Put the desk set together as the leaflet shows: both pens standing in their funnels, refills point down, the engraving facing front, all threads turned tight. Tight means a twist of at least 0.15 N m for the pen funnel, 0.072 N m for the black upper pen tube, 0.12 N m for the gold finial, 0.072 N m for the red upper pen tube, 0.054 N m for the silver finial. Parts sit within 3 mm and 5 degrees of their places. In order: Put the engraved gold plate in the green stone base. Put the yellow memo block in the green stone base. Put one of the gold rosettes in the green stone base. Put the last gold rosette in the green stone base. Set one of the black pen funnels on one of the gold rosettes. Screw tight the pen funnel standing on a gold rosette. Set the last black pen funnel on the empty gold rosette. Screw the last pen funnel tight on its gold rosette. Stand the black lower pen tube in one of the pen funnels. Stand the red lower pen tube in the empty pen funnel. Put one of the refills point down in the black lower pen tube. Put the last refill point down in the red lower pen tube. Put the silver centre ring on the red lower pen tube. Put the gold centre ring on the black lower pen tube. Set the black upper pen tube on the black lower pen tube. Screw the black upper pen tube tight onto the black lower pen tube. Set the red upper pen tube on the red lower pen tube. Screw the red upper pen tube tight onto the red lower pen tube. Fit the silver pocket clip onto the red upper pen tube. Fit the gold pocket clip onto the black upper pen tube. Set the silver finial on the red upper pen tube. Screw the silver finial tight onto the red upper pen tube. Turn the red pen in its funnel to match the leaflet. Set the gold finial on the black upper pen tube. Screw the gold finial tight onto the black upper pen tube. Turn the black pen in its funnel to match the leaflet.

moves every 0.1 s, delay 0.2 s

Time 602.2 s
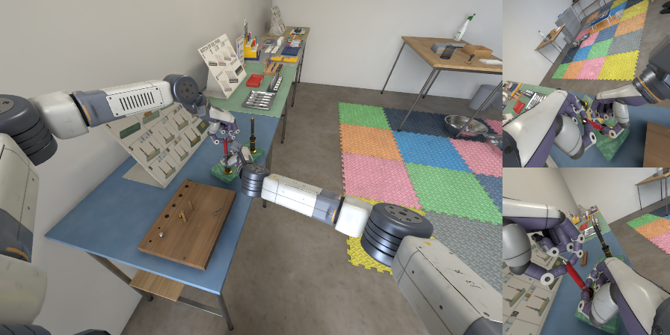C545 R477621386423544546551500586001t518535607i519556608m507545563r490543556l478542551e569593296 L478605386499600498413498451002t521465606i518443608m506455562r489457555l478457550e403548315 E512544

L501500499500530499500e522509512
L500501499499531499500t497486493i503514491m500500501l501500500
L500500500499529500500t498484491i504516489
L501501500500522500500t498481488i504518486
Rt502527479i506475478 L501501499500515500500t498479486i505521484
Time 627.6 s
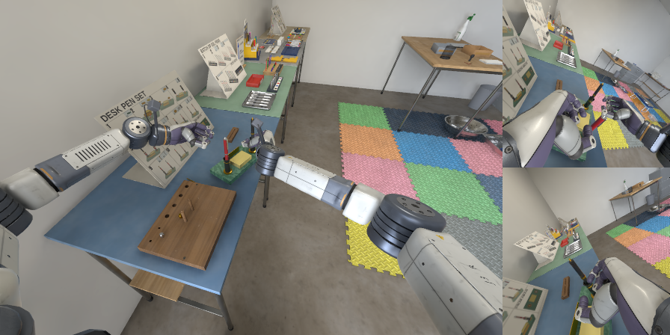C545 R501613406438544565573500569016t517525607i517569608m506543574r490540566l479539560e570587299 L466605384585550482483493402007t518468606i518437607m506457574r490460566l479461559e384578296 E512544

R510497512500505500500 L490512499504507516500t500501501i500499501m500500501r500500501l500500501
R505499506 L490512499505508516500t500500501i500500501
L490512499506508515500t500501500i500499500m500500501
L491513499506508515500e501493503
L491513498506508515500e501491504
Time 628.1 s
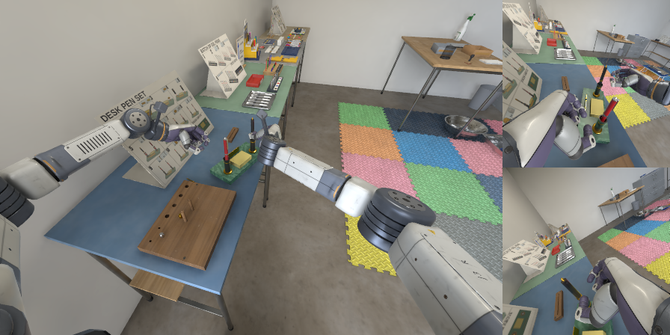C545 R506611412443544570578500563016t517525607i517569608m506543574r490540566l479539560e567586300 L460613384563574477471495405006t518468607i518438608m507457575r490460566l479461560e385575298 E512544

L490512498507508516500
L490513498508508515500i500501500
L490513498508508514500
R500500500 L490513498507508515500
L490513498508508515500
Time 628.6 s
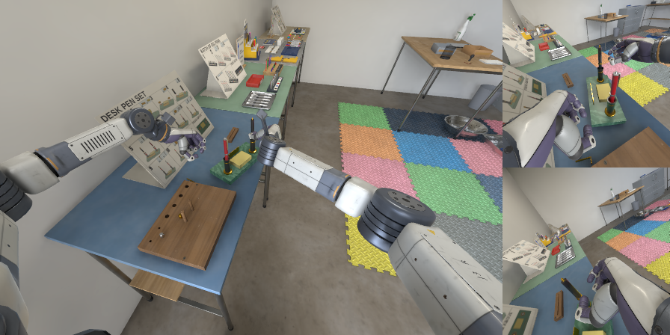C545 R506611412443544570578500563016t517525607i517569608m506543574r490540566l479539560e567586300 L454621383537591480458497409006t518469606i518438608m506457575r490460567l479461560e385572299 E512544

L491513497509508514500
L490514497509508513500
L491514497509508513500
L491514497510508513500
L490514497511508513500
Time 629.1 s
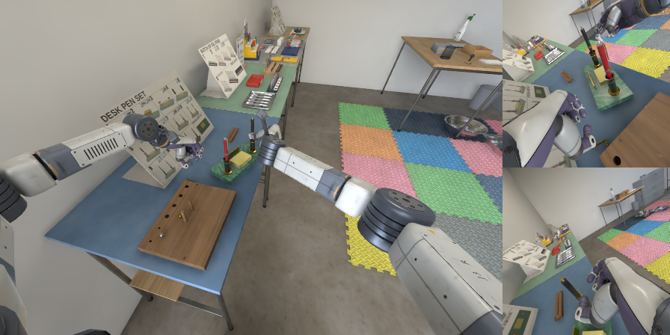C545 R506611412443544570578500563016t517525607i517569608m506543574r490540566l479539560e567586300 L447628382510599492445498416006t518469606i518438608m506457575r490460567l479461560e384571298 E512544

L490515497510507513500
L490514497510507512500
L492512497509507510500
L493510497508506508500
L495508498506504506500
